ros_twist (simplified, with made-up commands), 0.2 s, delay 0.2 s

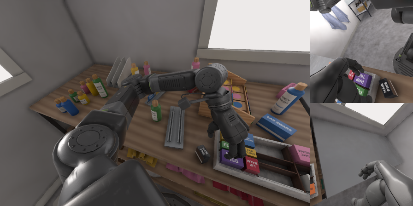R 514 -341 283, 0 1 -100, 94 -34 -1, 56, tips 15 11 124, 24 82 125, 6 82 125, -10 40 66, -21 39 59. L 353 94 118, 5 -1 -100, 22 97 0, 59, tips 15 -9 125, 24 -84 125, 6 -84 126, -10 -40 66, -22 -39 60. Base. Head 52 40. Camera 108 66 498, 39 60 -70, 78 -62 -10

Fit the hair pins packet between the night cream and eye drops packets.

right_twist: {linear: {x: 0.000, y: 0.002, z: 0.000}, angular: {x: 0.00, y: 0.00, z: 0.00}}
right_gripper: {position: 0.056}
right_thumb: {thumb_x: 0.000, thumb_y: 0.000, thumb_z: 0.000}
right_index: {index_x: 0.000, index_y: 0.000, index_z: 0.000}
right_middle: {middle_x: 0.000, middle_y: 0.000, middle_z: 0.000}
right_ring: {ring_x: 0.000, ring_y: 0.000, ring_z: 0.000}
right_little: {little_x: 0.000, little_y: 0.000, little_z: 0.000}
left_twist: {linear: {x: -0.016, y: 0.016, z: -0.057}, angular: {x: 0.03, y: 0.06, z: -0.20}}
left_gripper: {position: 0.059}
left_thumb: {thumb_x: 0.000, thumb_y: 0.000, thumb_z: 0.000}
left_index: {index_x: 0.000, index_y: 0.000, index_z: 0.000}
left_middle: {middle_x: 0.000, middle_y: 0.000, middle_z: 0.000}
left_ring: {ring_x: 0.000, ring_y: 0.000, ring_z: 0.000}
left_little: {little_x: 0.000, little_y: 0.000, little_z: 0.000}
cmd_vel: {linear: {x: 0.000, y: 0.000}, angular: {z: 0.00}}
head: {pan: 0.00, tilt: 0.00}
